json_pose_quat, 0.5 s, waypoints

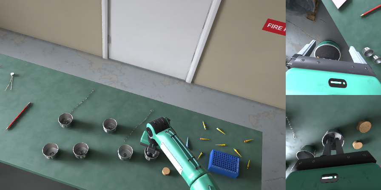R 378 -655 37, -1 0 -100, -75 -66 0, 14. L 664 8 192, 0 0 -100, 2 -100 0, 110. Camera -33 -263 1138, 51 -36 -78, -47 -88 10
{"right": {"position": [0.378, -0.655, 0.037], "rotation": [0.001, 0.910, -0.414, -0.003], "gripper": 0.014}, "left": {"position": [0.664, 0.008, 0.192], "rotation": [0.002, 1.000, 0.010, 0.001], "gripper": 0.110}}

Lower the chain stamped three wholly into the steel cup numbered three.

{"right": {"position": [0.382, -0.658, 0.062], "rotation": [0.001, 0.911, -0.413, 0.000], "gripper": 0.025}, "left": {"position": [0.664, 0.007, 0.192]}}
